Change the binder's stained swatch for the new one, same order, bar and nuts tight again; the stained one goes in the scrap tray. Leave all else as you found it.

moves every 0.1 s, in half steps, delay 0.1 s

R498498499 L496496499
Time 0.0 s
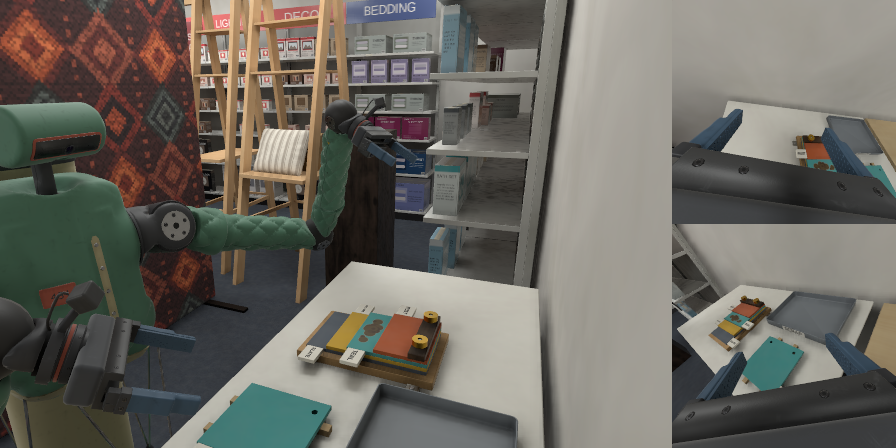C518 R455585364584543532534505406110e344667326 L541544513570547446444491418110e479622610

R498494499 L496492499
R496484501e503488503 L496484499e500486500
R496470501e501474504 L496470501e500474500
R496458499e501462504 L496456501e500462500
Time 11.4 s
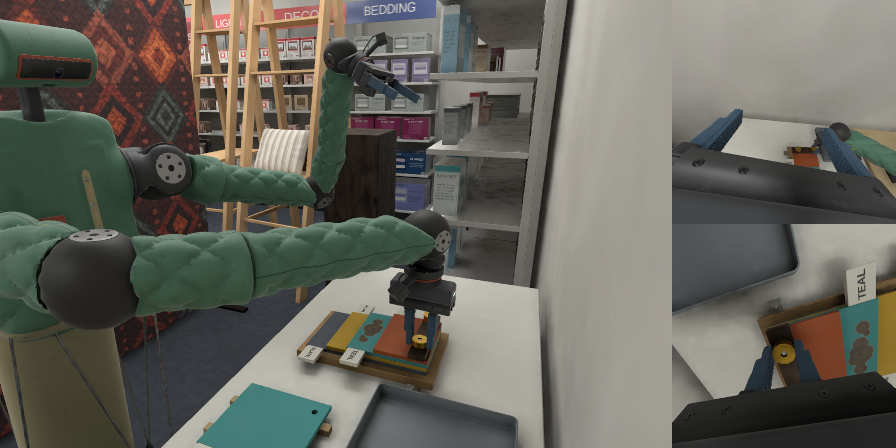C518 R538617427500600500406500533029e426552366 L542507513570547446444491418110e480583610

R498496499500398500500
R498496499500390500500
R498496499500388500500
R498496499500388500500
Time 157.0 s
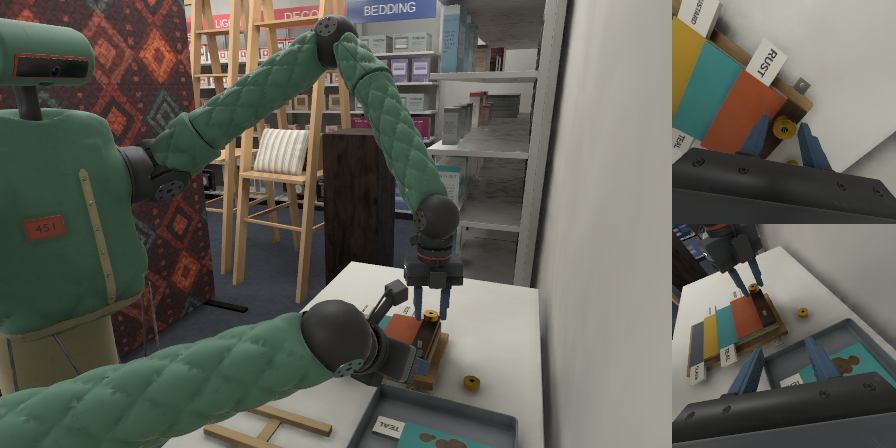C518 R526603395550559564579500438057e379576317 L547616450500600501600500500039e495473527

L496496501
hold
L496496501500516500500e523540522
L496496499500544500500e539574566
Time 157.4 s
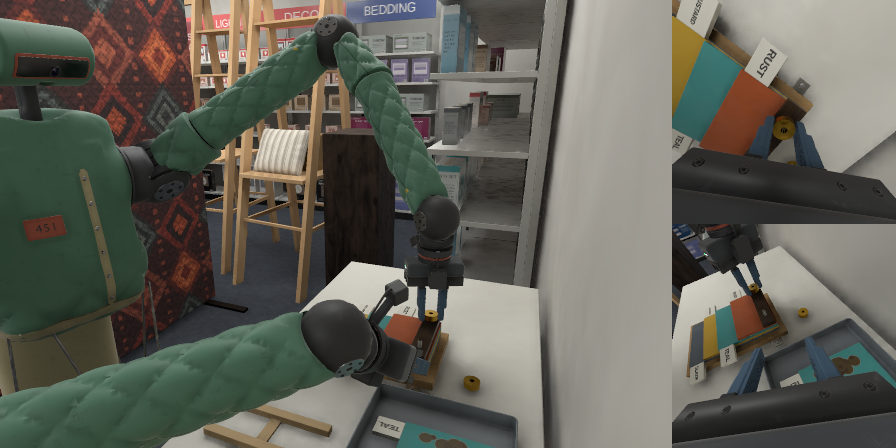C518 R526603395550559564579500438057e379576317 L547617450500600501600500499028e496474530

L496496501498572501500e542588577
L496496501498594501500
L496496499498608501500e527562536
L496496499500612500500
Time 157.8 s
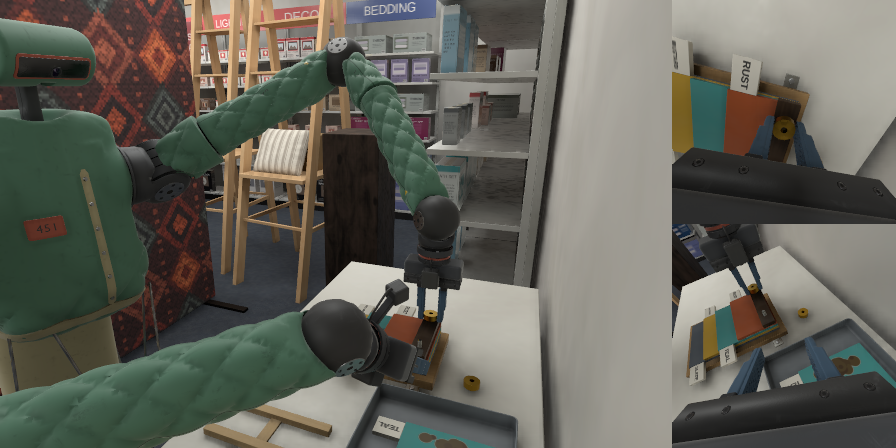C518 R526603396550559564579500438057e379576317 L548617450500600500583500445028e502487544

L496496501500608500500
L496496501498604501500
L496496501500604500500
L496496501500608500500
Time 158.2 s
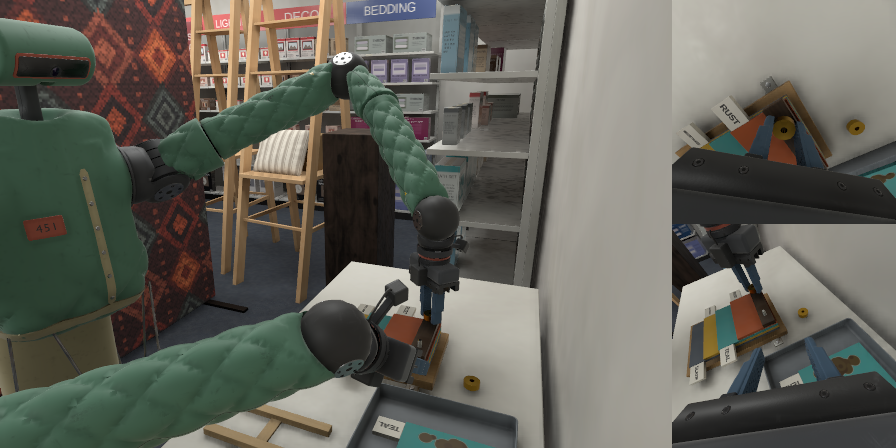C518 R526603395550559564579500438057e379576317 L548617450500600500520500402028e504494550

L496496501500610500500
L496496501500610500500
L497496503500610500500
L497496503500614500500e514542506
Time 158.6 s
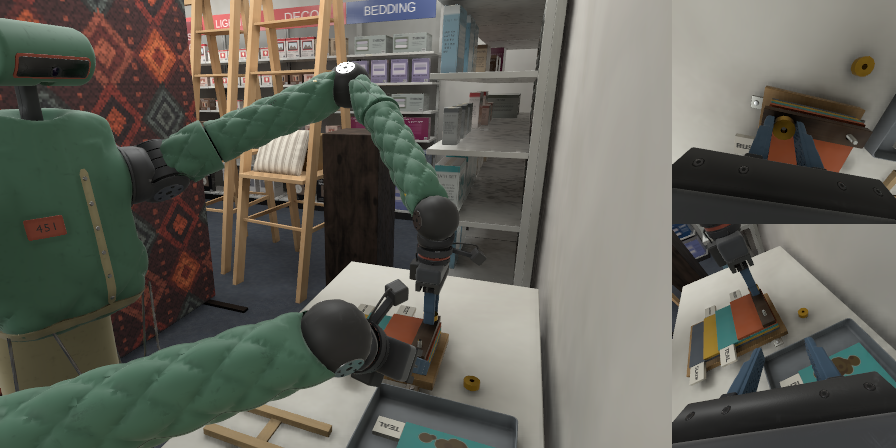C518 R526603395550559564579500438057e379576317 L548617450500600500443500418028e505499554

L497496503500612500500
L497496503500614500500
L497496503501610502500e513534496
L496496501501612502500
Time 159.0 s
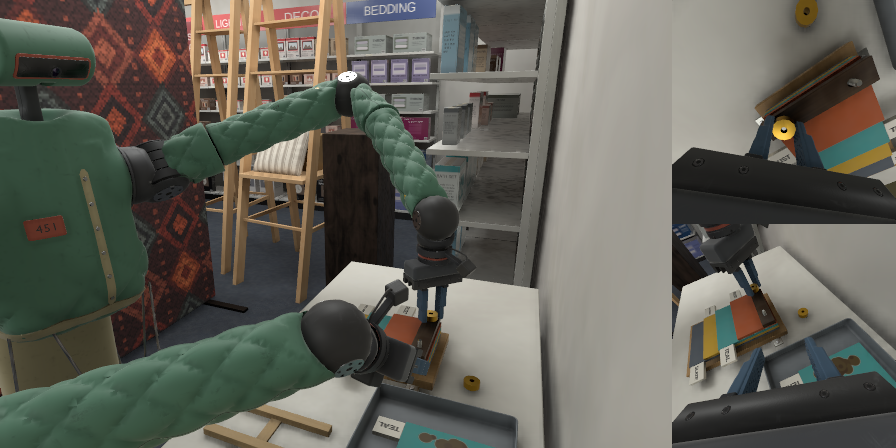C518 R526603395550559564579500438057e379576317 L548617450500600500401500487028e506505558

L497496503500612500500
L496496501500612500500e512528492
L499496502500610500500
L498496501500610500500e512526490
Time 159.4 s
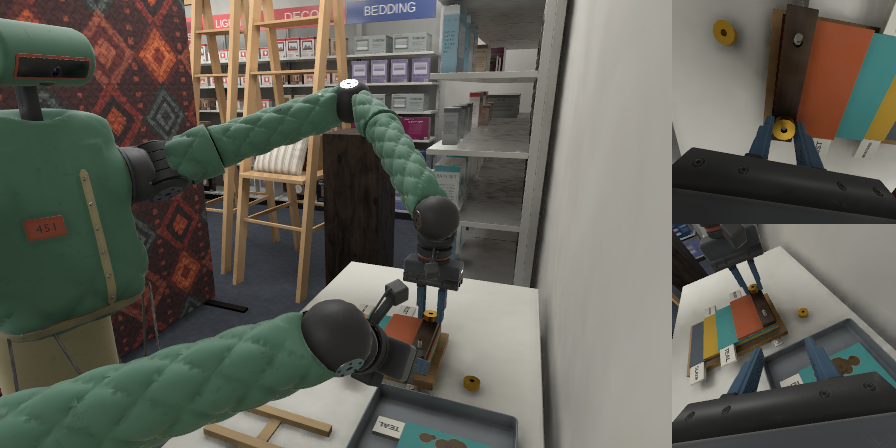C518 R526603395550559564579500438057e379576317 L547617450500600500423500564028e507510560

L498496501500610500500
L498496501500612500500e511522486
L498496501500612500500
L496496501500610500500e511522486
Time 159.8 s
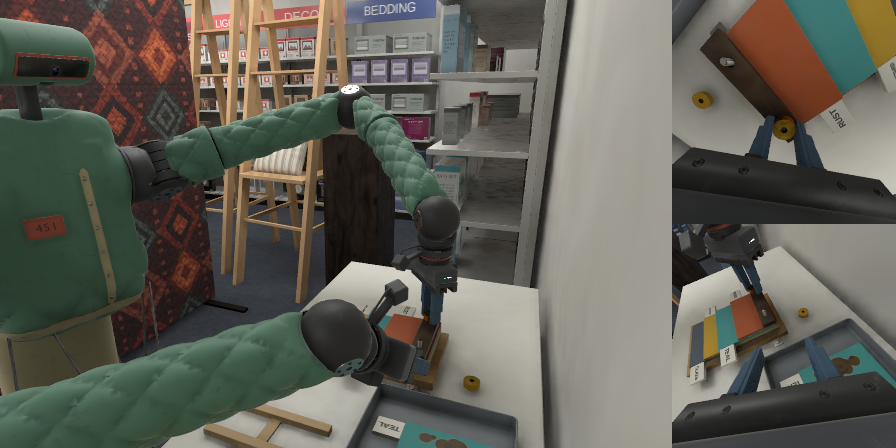C518 R526603395550559564579500438057e379576317 L547617450499600500494500600028e507513562

L496496501500598500500
L496496501500570500500e505482469
L496496501500540500513e503466461
L496496501499518498500
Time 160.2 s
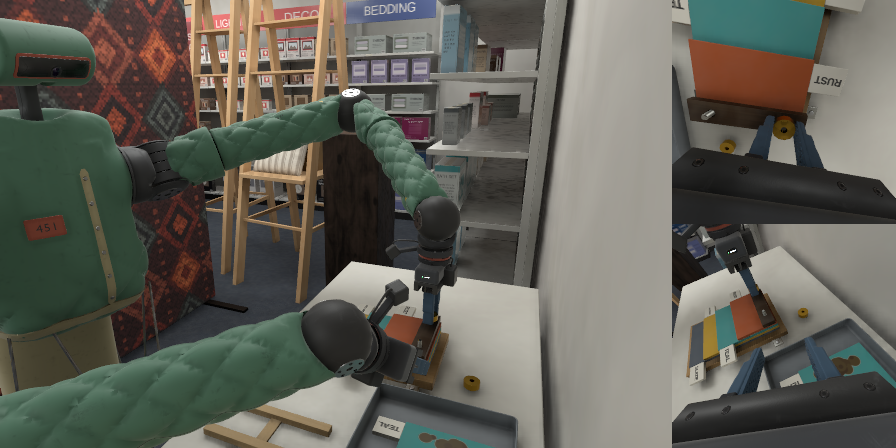C518 R526603396550559564579500438057e379576317 L547617450499600500553500585028e507510560

hold
hold
L498496499500486500500e507486467
L498496499500462500500e503464453
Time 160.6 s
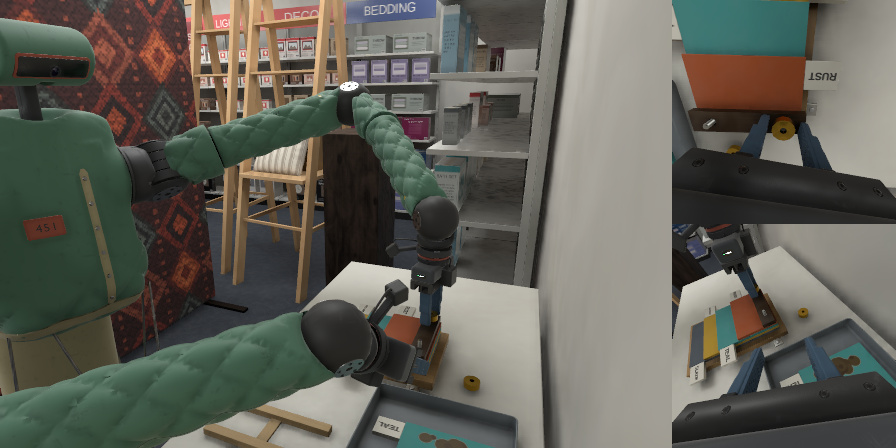C518 R526603395550559564579500438057e379576317 L547617451500600500556500583041e507508559

L498494499502434499500
L498494501502408499500
L498496501500394500500
L499496502500390500500e503486468
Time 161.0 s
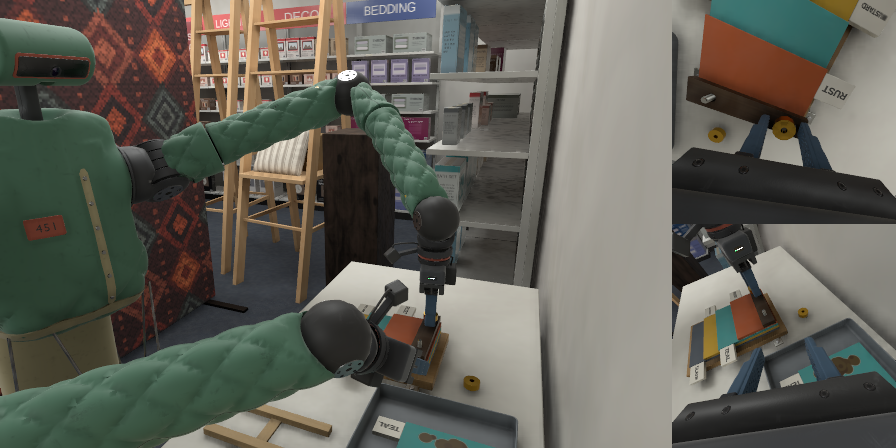C518 R525603395550559564579500438057e379576317 L548617450500600500505500600041e505500554

L497496503500388500500
L496496501500390500500
L496496499500394500500
L498496499500394500500e506494471
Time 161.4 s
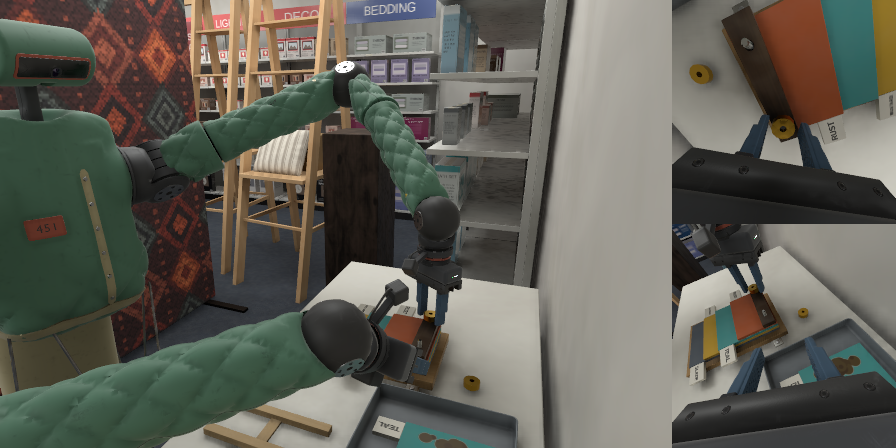C518 R526603395550559564579500438057e379576317 L548617451499600500431500572041e504494550

L498496499500396500500
L497498503500394500500e502488466
L496496501502390499500
L496496501502390499500
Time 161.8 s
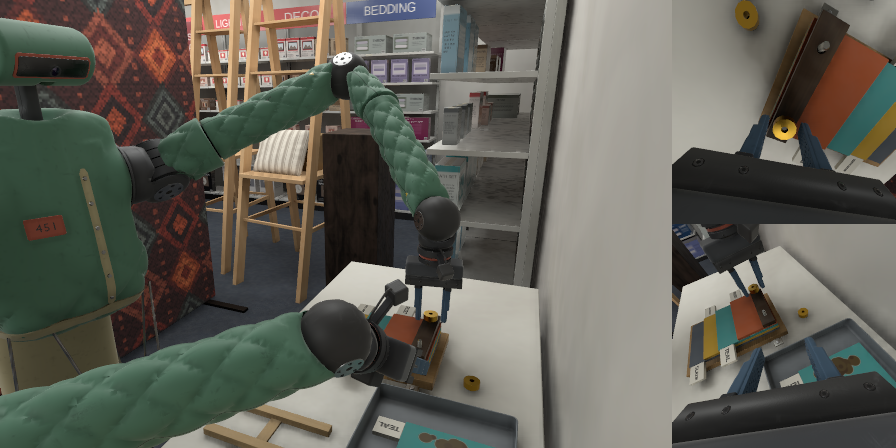C518 R526603395550559564579500438057e379576317 L548617451499600500400499502041e502489546

L498494499499388498500
L496494501499390498500
L496494501500390500500
L496496501500390500500e496478437
